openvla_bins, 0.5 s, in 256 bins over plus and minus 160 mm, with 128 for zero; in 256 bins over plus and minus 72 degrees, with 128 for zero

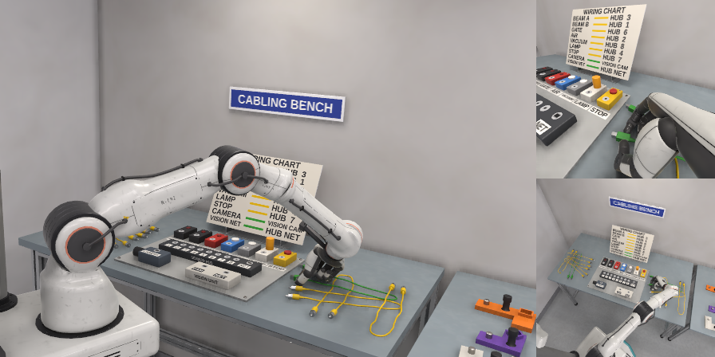R 98 321 1633, -54 77 35, 32 -20 93, 2, tips 25 48 154, 26 82 157, 9 62 94, -14 59 84, -30 57 76. Base. Camera 671, 6 -97 -22

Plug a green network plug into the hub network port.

129 121 126 128 128 128 0 129 134 125 129 122 125 128 128 126 128 128 126 128 129 127 128 128 128
